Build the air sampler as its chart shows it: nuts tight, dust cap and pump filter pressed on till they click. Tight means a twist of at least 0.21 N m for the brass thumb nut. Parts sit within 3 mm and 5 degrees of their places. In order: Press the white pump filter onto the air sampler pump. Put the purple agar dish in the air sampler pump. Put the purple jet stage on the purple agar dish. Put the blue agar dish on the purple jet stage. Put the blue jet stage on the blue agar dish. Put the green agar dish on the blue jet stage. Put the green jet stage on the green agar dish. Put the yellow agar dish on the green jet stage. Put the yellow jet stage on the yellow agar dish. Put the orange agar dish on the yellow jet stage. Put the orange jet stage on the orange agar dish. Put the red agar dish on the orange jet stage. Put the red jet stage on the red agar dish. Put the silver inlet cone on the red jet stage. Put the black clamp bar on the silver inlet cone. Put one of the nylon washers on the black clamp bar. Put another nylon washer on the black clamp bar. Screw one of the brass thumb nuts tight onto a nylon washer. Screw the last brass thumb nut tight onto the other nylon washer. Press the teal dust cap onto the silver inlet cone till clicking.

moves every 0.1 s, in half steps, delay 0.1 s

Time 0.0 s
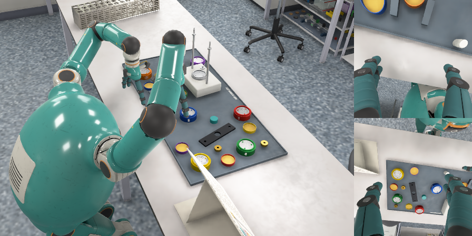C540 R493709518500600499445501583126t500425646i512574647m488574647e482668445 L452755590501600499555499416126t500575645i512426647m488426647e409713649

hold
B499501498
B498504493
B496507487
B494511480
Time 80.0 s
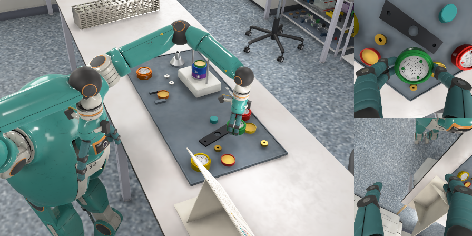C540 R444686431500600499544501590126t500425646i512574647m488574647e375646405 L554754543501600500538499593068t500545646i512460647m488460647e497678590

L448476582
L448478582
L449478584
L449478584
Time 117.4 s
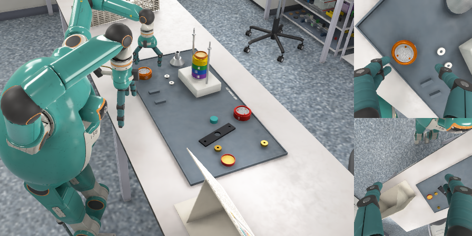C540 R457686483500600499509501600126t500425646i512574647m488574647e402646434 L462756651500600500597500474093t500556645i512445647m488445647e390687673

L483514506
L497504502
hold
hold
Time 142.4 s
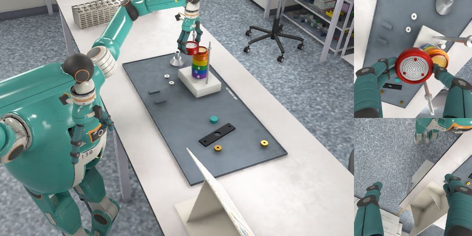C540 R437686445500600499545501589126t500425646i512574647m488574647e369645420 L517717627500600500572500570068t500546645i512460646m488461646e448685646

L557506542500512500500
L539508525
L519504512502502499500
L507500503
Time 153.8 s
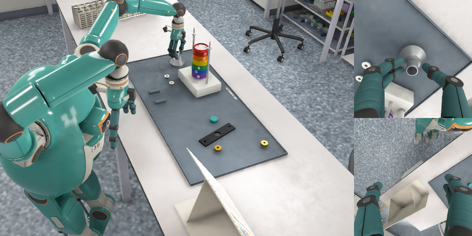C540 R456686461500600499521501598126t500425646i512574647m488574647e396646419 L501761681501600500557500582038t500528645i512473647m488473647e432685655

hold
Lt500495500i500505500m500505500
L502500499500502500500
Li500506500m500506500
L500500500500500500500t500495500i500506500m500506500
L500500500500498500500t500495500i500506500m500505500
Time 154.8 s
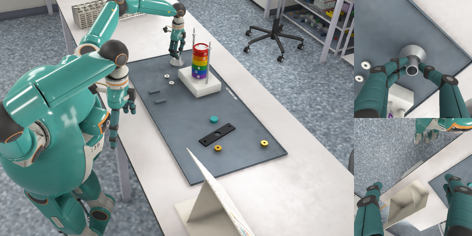C540 R456686461500600499521501598126t500425646i512574647m488574647e396646419 L501761680501600500557500582018t500519646i512484647m488484647e432685655

Lt500492497i500507497m500506497
Lt500487494i500511495m500510495
L500498500t500485494i500512495m500511495
L499488498t500485494i500512496m500511496
L499476494
L498464485
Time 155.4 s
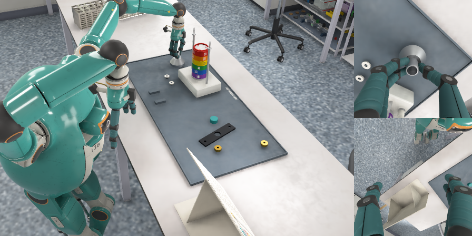C540 R456686461500600499521501598126t500425646i512574647m488574647e396646419 L501759680501600500557499582015t500517645i512485646m488485646e431685655

L499454475
L499442461
L497434446
L495430435
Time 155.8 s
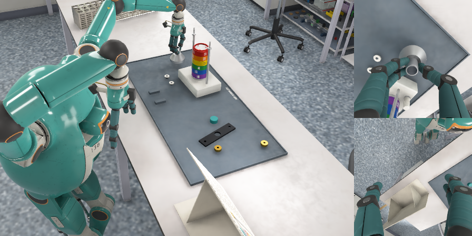C540 R456686461500600499521501598126t500425646i512574647m488574647e396646419 L501748673501600500557499582015t500517645i512485647m488485646e426683655

L496428429e488500503
L497428427e497502502
L498428426
L498428426
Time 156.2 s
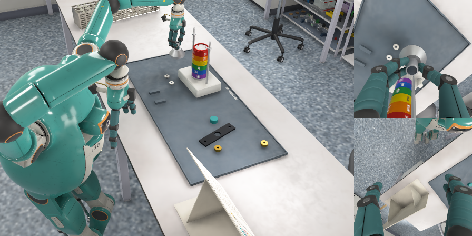C540 R456686461500600499521501598126t500425646i512574647m488574647e396646419 L500732657501600500557499582015t500517645i512485647m488485646e424682656

L501430426
L505432429499500503500
L510434433
L513442445
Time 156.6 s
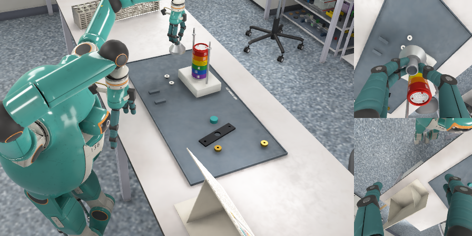C540 R456686461500600499521501598126t500425646i512574647m488574647e396646419 L500717641500600500557500582015t500517645i512485647m488485646e430680654

L517452459
L518462472
L519472481500500500500
L520480490
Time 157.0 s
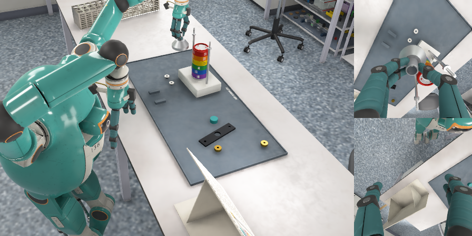C540 R456686461500600499521501598126t500425646i512574647m488574647e396646419 L504707633500600500557500582015t500517645i512485647m488485646e438678651

L523486495
L536492497
L550494501
L566496508
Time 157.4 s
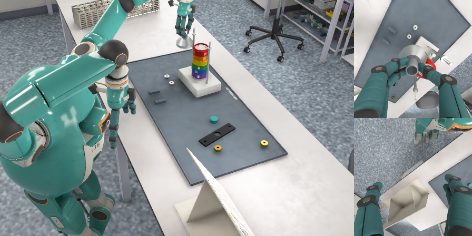C540 R456686461500600499521501598126t500425646i512574647m488574647e396646419 L510704632500600500557500582015t500517645i512485647m488485646e445677647

L575496514e562488456
L565496514e550488459
L544496510
L521498508
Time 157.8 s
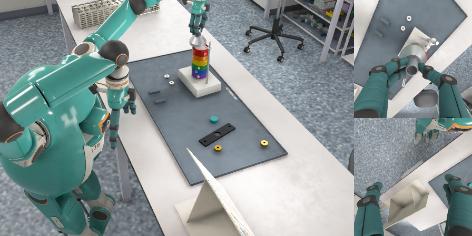C540 R456686461500600499521501598126t500425646i512574647m488574647e396646419 L525703634500600500557500582015t500517645i512485647m488485646e457675638

hold
hold
hold
L502512499499498503500
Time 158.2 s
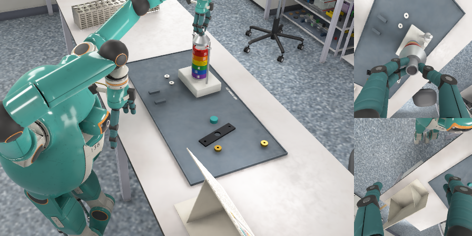C540 R456686461500600499521501598126t500425646i512574647m488574647e396646419 L526703635500600500557500582015t500517645i512485647m488485646e457675638

L502524496
L502526496499500503500
L500518500
L500514500
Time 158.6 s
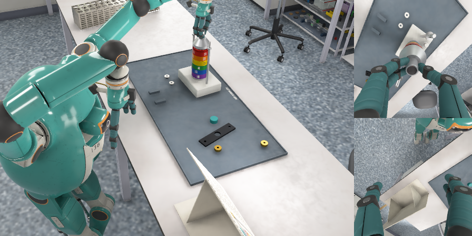C540 R456686461500600499521501598126t500425646i512574647m488574647e396646419 L527708635498600500556501583015t500517645i512485647m488485646e458677638

L500510500
L500508500
L500508500i500513495m500509497
hold
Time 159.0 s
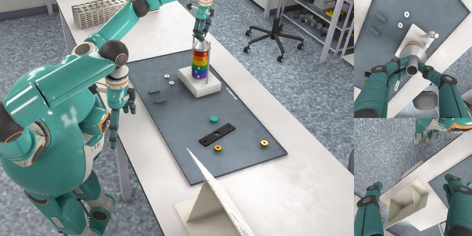C540 R456686461500600499521501598126t500425646i512574647m488574647e396646419 L527710634498600500556501583015t500517645i512485647m488485646e457678639

hold
Li500512495
Lt500496500i500503500m500500501
L498502501t500517506i500480505m500482505
Lt500541506i500464505m500463506
Lt500550501i500455502m500447500
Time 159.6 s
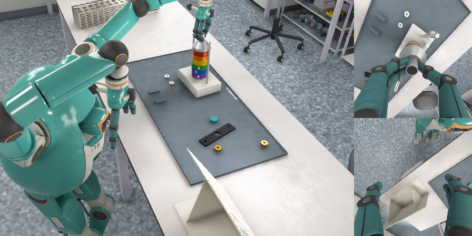C540 R456687461500600499521501598126t500425646i512574647m488574647e396646419 L526710635498600500556501583030t500524649i512477650m488477649e457678639

Lt500540496i500458496m500457496
Lt500524494i500472494m500473494
Lt500512496i500484495m500488496
Lt500505498
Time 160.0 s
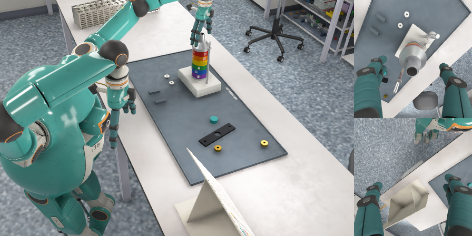C540 R456686461500600499521501598126t500425646i512574647m488574647e396646419 L526710635498600500556501583124t500571647i512431648m488429648e457678639

Lt500503499i500497499
Lt500497500i500504500m500503500
Lt500488500i500512500m500512500
L500500500500502500500i500512500
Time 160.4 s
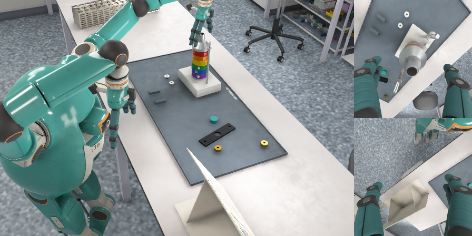C540 R456686461500600499521501598126t500425646i512574647m488574647e396646419 L526710635498600500556501583126t500573646i512429647m488428647e457678639

L502498499t500490499i500511499m500510499
L502494499500500500500t500493499i500511499m500510499
L500482500500498500500t500494500i500512500m500511500
L499470498t500495500i500513500m500512500
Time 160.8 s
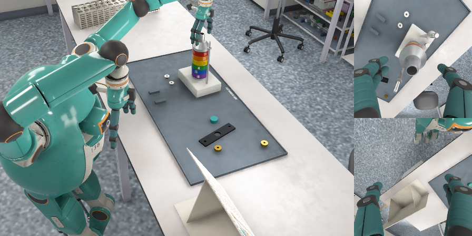C540 R456686461500600499521501598126t500425646i512574647m488574647e396646419 L527709635498600500557501582098t500559646i512445646m488443646e457677639

L496466493500504500500t500494500i500513495m500512498
L492466484500510500500t500493499i500513491m500512494
L480472465500520500500t500492500i500513486m500513489
L471480445500530500500t500491499i500505493m500511487
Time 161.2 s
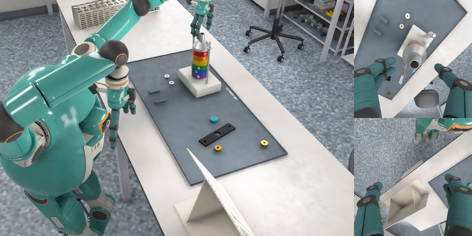C540 R456686461500600499521501598126t500425646i512574647m488574647e396646419 L525702632498600500561501580075t500552645i512462640m488459643e458675638

L466496434500534500500t500490495i500504493m500504493
L470510429499534498500t500490492m500503495e483496511
L475524430497536499500t500490488
L482534433498536501500t500495493m500501498
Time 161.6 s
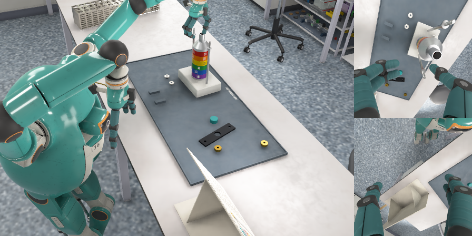C540 R456686461500600499521501598126t500425646i512574647m488574647e396646419 L518702617499600500579500562055t500540640i512468632m488467633e454675640

L488540439498534501500t500497494
L494540442498534501500t500498496
L502544442498534501500t500498501i500502500m500502499
L508546441497536499500t500501501i500499500m500500499
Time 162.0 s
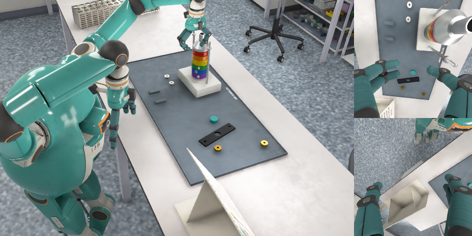C540 R456686461500600499521501598126t500425646i512574647m488574647e396646419 L516711604499600500592501538050t500535631i512468631m488468632e456676640

L510546440497536499500t500499500i500501500
L512546440500536500500t500499497i500499500m500499500
L515548441500536500500
L518548442497536499500
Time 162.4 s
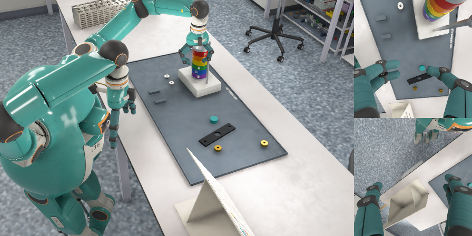C540 R456686461500600499521501598126t500425646i512574647m488574647e396646419 L518721590499600501599501511049t500534631i512468631m488468631e462679635

L522548444497536499500e532510473
L523550443499536498500e534506467
L525550442499536498500e537516465
L525550442500536500500e538520462
